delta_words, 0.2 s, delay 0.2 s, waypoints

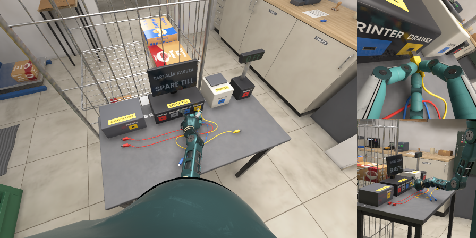R 115 717 546, 45 30 84, 89 -21 -40, 7, tips 0 -8 152, 12 7 152, -12 7 152. Base. Head 11 54. Camera 765, 0 81 58, 100 0 0

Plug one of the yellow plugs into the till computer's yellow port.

R left 2 away 7 tipaway 0 close 7t500503498i492496496m508496496 B500500500 E499500
